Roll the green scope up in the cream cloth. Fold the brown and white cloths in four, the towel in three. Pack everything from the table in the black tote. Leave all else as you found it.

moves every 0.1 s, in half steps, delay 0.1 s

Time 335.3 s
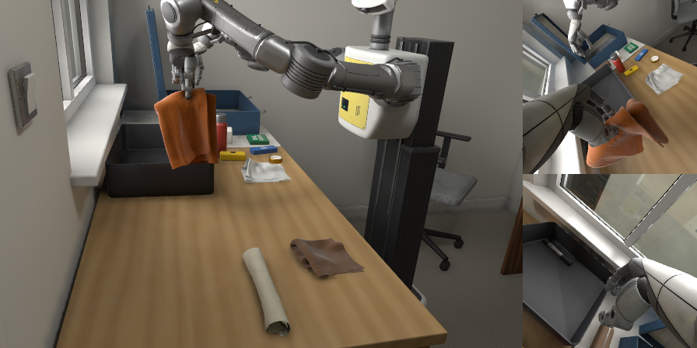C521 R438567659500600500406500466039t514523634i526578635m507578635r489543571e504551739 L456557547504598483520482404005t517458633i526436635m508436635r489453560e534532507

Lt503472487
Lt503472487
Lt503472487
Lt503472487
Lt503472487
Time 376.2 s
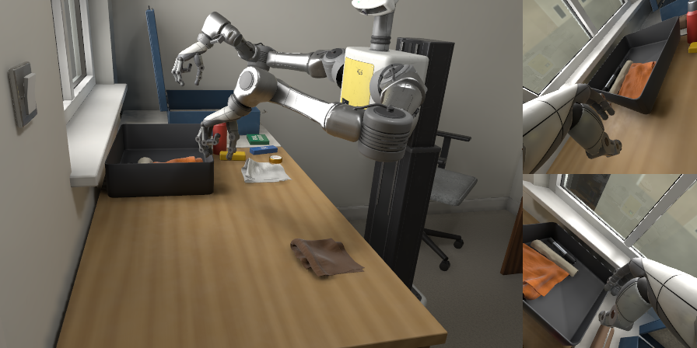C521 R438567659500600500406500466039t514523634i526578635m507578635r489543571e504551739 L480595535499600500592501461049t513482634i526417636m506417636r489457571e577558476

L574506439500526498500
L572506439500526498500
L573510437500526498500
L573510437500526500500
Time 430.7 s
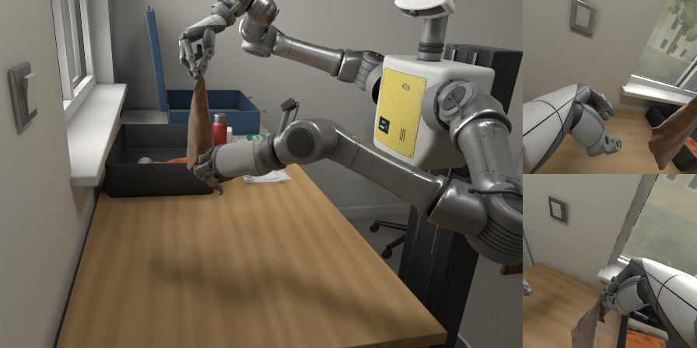C521 R467539517505597475402500479000t518547634i528555636m507551634r489547560e503523619 L487579462472558576594501534044t514479635i526419636m507419636r489456571e608575408

R502492504508498501500t503527487 L501516508508498503500
R502494504504500500500t503527487 L501510506506498503500
Rt503527487
Rt503527487
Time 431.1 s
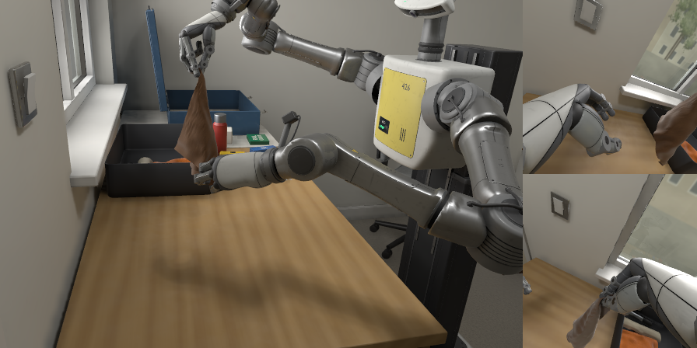C521 R467537517504598480402500478000t518547634i528555636m507551634r489547560e504520617 L487583463470553579594501535044t514479635i526419636m507419636r489456571e610581409

Rt503527487
Rt503527487
Rt503527487
Rt503527487
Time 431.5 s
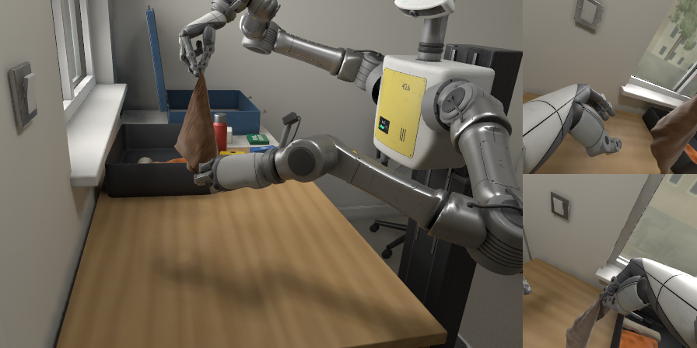C521 R467537517504598480402500478000t518547634i528555636m507551634r489547560e504520617 L487583463470553579594501535044t514479635i526419636m507419636r489456571e610581409

R502498504t503527487
Rt503527487
Rt503527487
Rt503527487
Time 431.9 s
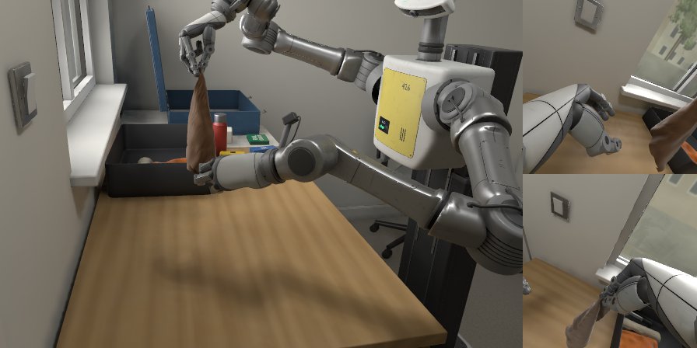C521 R467537518504598480402500478000t518547634i528555636m507551634r489547560e504520617 L487583463470553579594501535044t514479635i526419636m507419636r489456571e610581409

Rt503527487
Rt503527487
Rt503527487
Rt503527487
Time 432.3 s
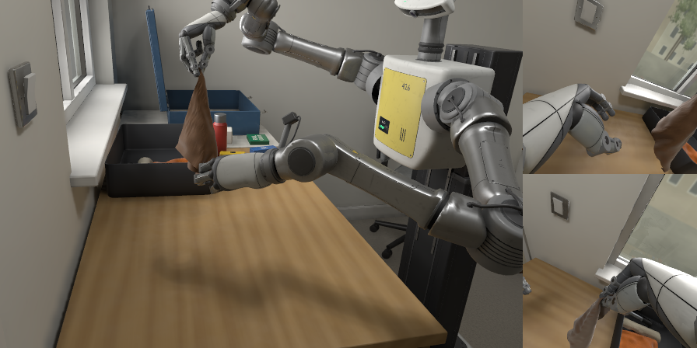C521 R467537518504598480402500478000t518547634i528555636m507551634r489547560e504520617 L487583463470553579594501535044t514479635i526419636m507419636r489456571e610581409

Rt503527487
Rt503527487
Rt503527487
Rt503527487
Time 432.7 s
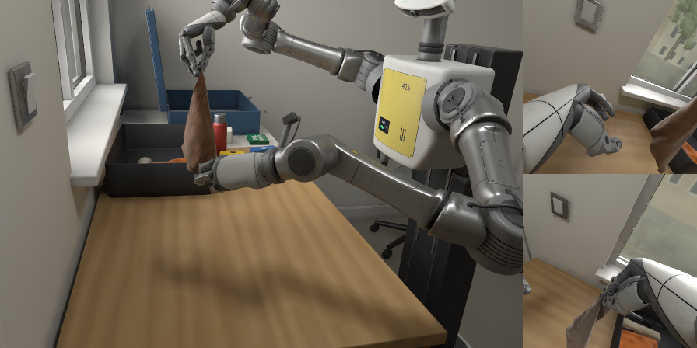C521 R467537518504598480402500478000t518547634i528555636m507551634r489547560e504520617 L487583463470553579594501535044t514479635i526419636m507419636r489456571e610581409

Rt503527487
Rt503527487
Rt503527487
Rt503527487
